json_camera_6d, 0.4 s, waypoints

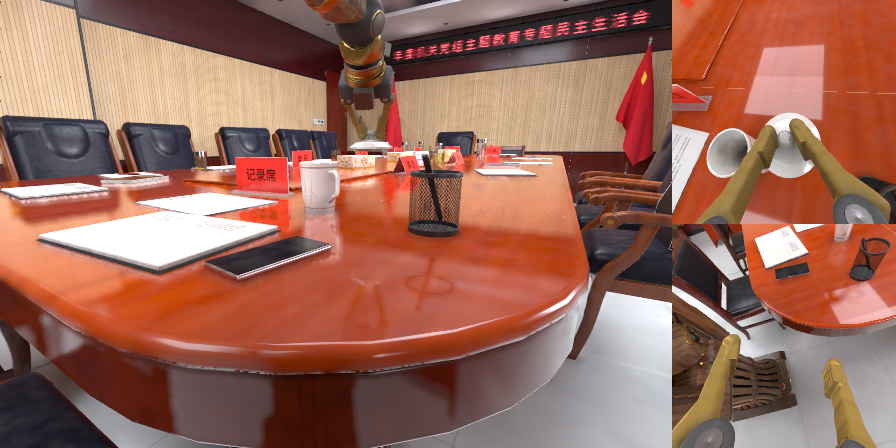R 224 -97 66, -58 57 59, 79 21 57, 100. L 69 -184 653, 17 52 84, 97 4 -22, 16. Camera 141, -1 -97 -23
{"right": {"position": [0.224, -0.097, 0.066], "rotation": [-0.197, -0.796, 0.572, 0.792, 0.214, 0.571], "gripper": 0.100}, "left": {"position": [0.069, -0.184, 0.653], "rotation": [0.152, -0.854, 0.498, 0.973, 0.043, -0.225], "gripper": 0.016}}

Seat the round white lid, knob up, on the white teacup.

{"right": {"position": [0.224, -0.097, 0.066], "rotation": [-0.198, -0.797, 0.571, 0.793, 0.212, 0.571], "gripper": 0.100}, "left": {"position": [0.063, -0.188, 0.655], "rotation": [0.146, -0.857, 0.494, 0.976, 0.044, -0.212], "gripper": 0.000}}
